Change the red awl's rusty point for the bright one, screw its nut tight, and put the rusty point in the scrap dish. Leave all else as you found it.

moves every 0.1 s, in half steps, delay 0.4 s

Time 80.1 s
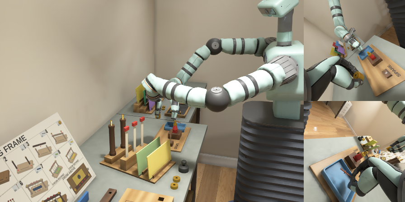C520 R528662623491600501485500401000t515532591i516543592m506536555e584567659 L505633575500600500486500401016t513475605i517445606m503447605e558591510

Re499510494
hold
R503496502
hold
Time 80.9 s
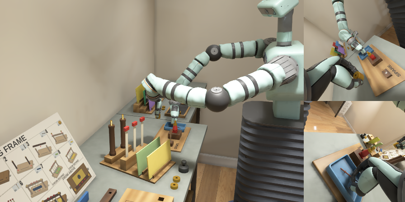C520 R528669623491600501484500401000t515532591i516543592m506536555e584575660 L505633575500600500486500401016t513475605i517445606m503447605e558591510

Rt500498500i499502500
Rt500497500i499503500
Rt500493500i499509500m500500502
Rt500495500i499509500
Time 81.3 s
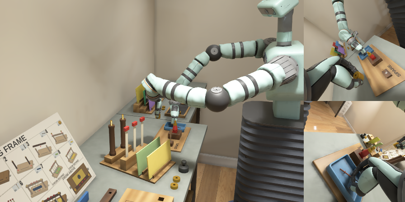C520 R528669623491600501484500401000t514531591i516543592m506536555e584575660 L505633575500600500486500401016t513475605i517445606m503447605e558591510

Rt500498500m500500505
Rm500500505
Rm500500505
R504490501
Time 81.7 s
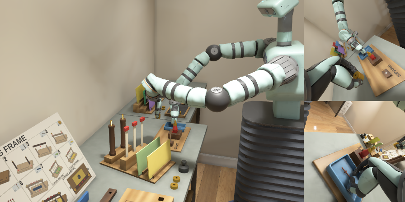C520 R528669623491600501484500401003t514527591i515549592m506536556e584575660 L505633575500600500486500401016t513475605i517445606m503447605e558591510

R504480501
R503468502
R503456502
R509448494499498504500
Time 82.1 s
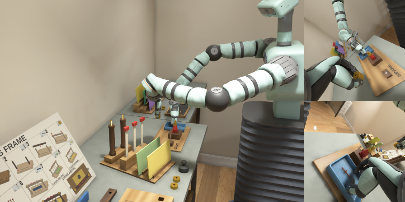C520 R528669623491600501484500401006t514526591i515553592m506536561e584575660 L505633575500600500486500401016t513475605i517445606m503447605e558591510

R520440482500498514500
R537446467502498526500
R553462451503496538500
R561472442505496547500
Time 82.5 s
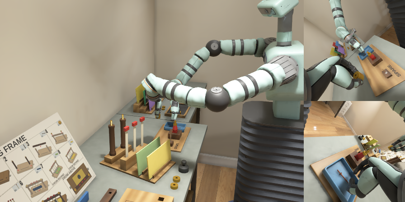C520 R528662623491600502484500401006t514526591i515553592m506536562e584569661 L505633575500600500486500401016t513475605i517445606m503447605e558591510

R561476442505496549500e514542565
R550480440505496549500e508562542
R537486435502496550500e501576513
R519498433504496551500e496586488
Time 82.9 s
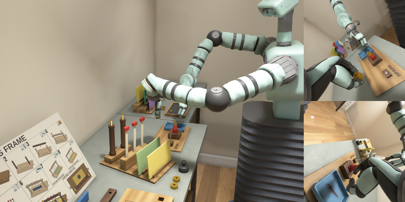C520 R536652614468595503487499401006t514526591i515553592m506536562e586557670 L505633575500600500486500401016t513475605i517445606m503447605e558591510

R501510428504496551500
R489518424505496549500
R484522424505496549500
R481524432503496546500
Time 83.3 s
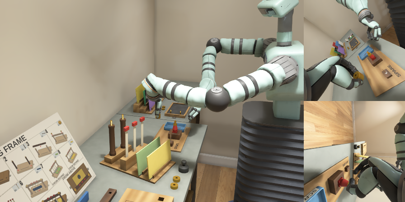C520 R544648600435576505490498400006t514526591i515553592m506536562e588569679 L505633575500600500486500401016t513475605i517445606m503447605e558591510

R476524447502496536500e512560440
R466526465503498524500e508536445
R459528479
R459526489
